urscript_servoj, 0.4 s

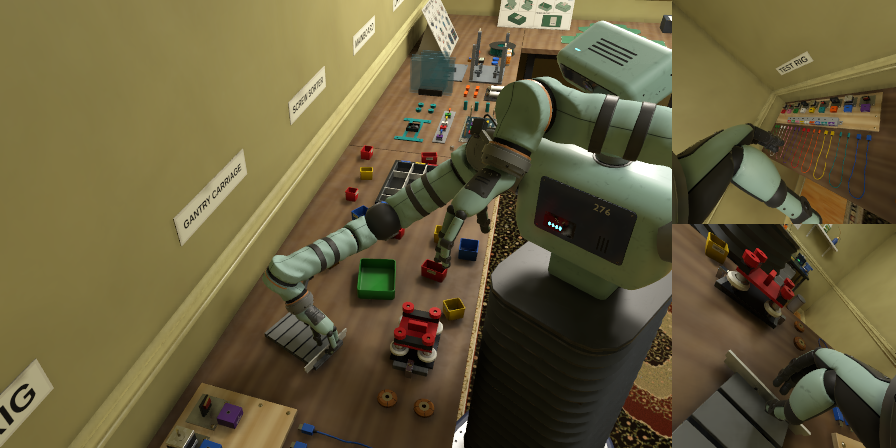R joints 39 39 -9 59 118 -121 -56, 497 -332 40, 0 0 -100, -16 99 0, 16, tips 13 25 105, 20 53 105, 5 53 106. L joints 140 43 -91 88 131 -98 104, 468 -10 514, 0 1 -100, -100 0 0, 81, tips 13 10 103, 18 -89 104, 3 -90 105. Torso joints 267. Base. Camera 974 327 985, -51 -63 -59, -76 65 -4
servoj([0.6838, 0.6748, -0.1619, 1.0294, 2.0646, -2.1152, -0.9737]) # right
rq_move(204) # right
set_thumb([0.013, 0.025, 0.105]) # right
set_index([0.020, 0.053, 0.105]) # right
set_middle([0.005, 0.053, 0.106]) # right
servoj([2.4495, 0.7570, -1.5844, 1.5445, 2.2890, -1.7030, 1.8072]) # left
rq_move(0) # left
set_thumb([0.013, 0.010, 0.103]) # left
set_index([0.018, -0.089, 0.104]) # left
set_middle([0.003, -0.090, 0.105]) # left
set_torso([0.267])
set_base([0.000, 0.000, 0.0000])

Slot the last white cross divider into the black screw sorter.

servoj([0.6881, 0.6530, -0.1591, 0.9836, 2.0280, -2.0915, -1.0238]) # right
rq_move(253) # right
set_thumb([0.013, 0.033, 0.105]) # right
set_index([0.020, 0.047, 0.106]) # right
set_middle([0.005, 0.044, 0.106]) # right
set_base([0.000, 0.000, 0.0003])
